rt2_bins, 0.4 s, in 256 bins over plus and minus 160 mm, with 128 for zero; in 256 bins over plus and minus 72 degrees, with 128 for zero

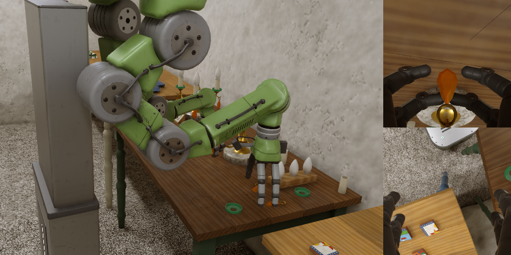R 360 -187 224, 0 0 -100, 40 92 0, 126, tips 18 -74 147, 18 74 147, -18 74 147, -18 -74 147. L 560 376 61, 26 2 -97, -9 100 0, 38, tips 18 25 136, 18 -29 137, -18 -10 128, -18 10 128. Base. Camera -255 -902 722, 45 82 -34, 88 -46 5

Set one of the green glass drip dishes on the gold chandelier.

0 128 128 128 128 128 128 0 128 128 128 128 128 128 128 128 128 128 128 128 130 129 128 128 128 128 175 128 128 128 128 127 129 128 128 128 128 128 128 128 128 128
